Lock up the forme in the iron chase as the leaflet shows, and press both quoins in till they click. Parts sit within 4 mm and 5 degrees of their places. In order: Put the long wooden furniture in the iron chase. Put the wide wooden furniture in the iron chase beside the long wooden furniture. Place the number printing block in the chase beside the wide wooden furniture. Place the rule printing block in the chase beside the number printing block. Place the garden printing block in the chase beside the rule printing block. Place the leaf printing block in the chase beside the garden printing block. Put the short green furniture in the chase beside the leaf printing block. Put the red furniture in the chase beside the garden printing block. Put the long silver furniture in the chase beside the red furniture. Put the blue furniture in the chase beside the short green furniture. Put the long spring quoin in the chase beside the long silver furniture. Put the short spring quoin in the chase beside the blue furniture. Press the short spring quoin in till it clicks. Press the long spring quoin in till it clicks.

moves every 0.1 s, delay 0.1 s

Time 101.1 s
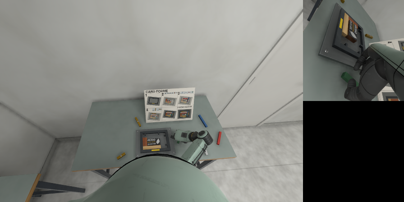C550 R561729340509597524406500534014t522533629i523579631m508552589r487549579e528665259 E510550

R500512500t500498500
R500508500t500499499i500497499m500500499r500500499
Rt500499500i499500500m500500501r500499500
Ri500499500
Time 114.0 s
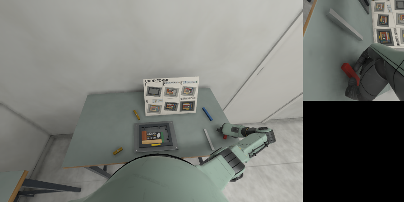C550 R643705344528590533412510547007t522537629i524574630m508553589r487549579e581630277 E510550

Ri500495500
Rt500501500i500495500
Rt500498499i500499499
Rt501502498i501498498m500500498r500500498
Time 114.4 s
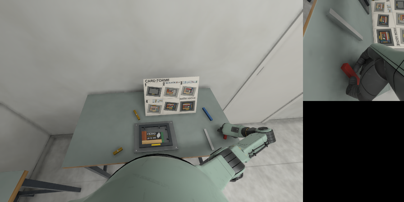C550 R643705344528590533412510547004t522539629i524570631m508553589r487549579e581630277 E510550

R500498500t501505497i501496497m500500496r500500496
R500495500
R499491500t501506498i501494498m500500496r500500497
R499487500m500500496r500500497
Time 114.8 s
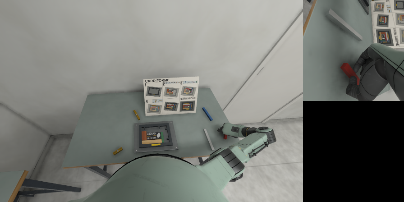C550 R643704344528590533412510547004t522539628i525570630m508553586r487549576e581630277 E510550

R500486500r500500497
R500486500t501507498i501493497m500500496r500500497
R500490500m500500496r500501497
R500495500
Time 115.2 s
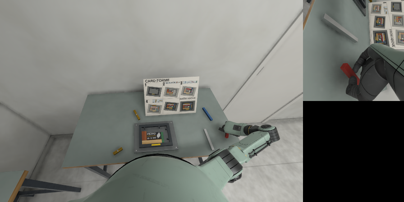C550 R643697344528590533412511547003t522539628i525570631m508553581r487549572e580632277 E510550

Rm501500497r500501497
Rm501501497r500501497
hold
R497496500
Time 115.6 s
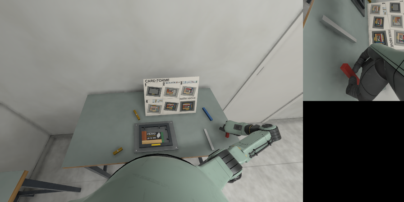C550 R643697344528590533412510547003t523539629i525569631m508553577r487550569e580632277 E510550

R492489500500501499500r500501499
R484486501500503499500
R476488501500504499500
R472490501501505499500
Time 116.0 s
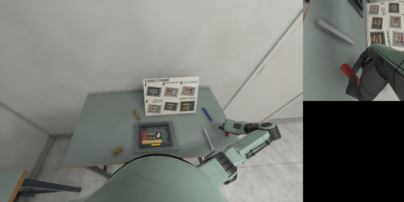C550 R639693344530590532413511549004t523539629i525569631m509554576r487551568e575637275 E510550

R469490500501505499500
R463490501501506500500
R458490501502507501500
R453490501503507502500
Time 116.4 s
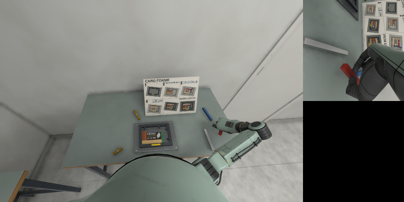C550 R626688344534589530418512556004t523539629i525569631m509554576r487552567e561649271 E510550

R449490501504508504500
R447492501505508506500
R447493501506508508500
R447495501506508509500
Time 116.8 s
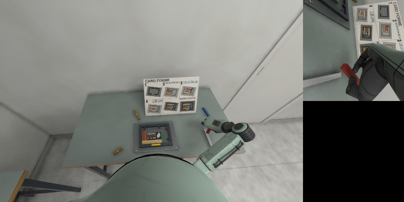C550 R601683344532589532426503567004t523539629i525569631m509554576r487552567e540661263 E510550

R447496500506508510500
R446497501506508510500
R446497501505508509500
R447498501503509508500
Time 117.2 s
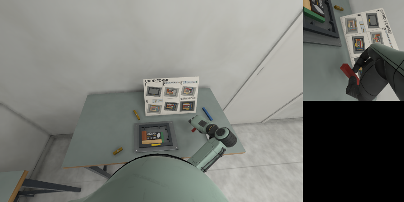C550 R580681345525590535434489575004t523539629i525569631m509554576r487552567e528665256 E510550

R447499501502511507500
R449500502500512505500
R451501502498511503500
R456502502496511501500
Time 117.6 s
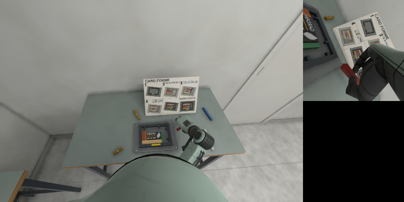C550 R554681345523592532451482586004t523539629i525569631m509554576r487552567e510668241 E510550

R462503502495510500500
R466503502495509499500
R468503502495509498500
R469504502494509497500
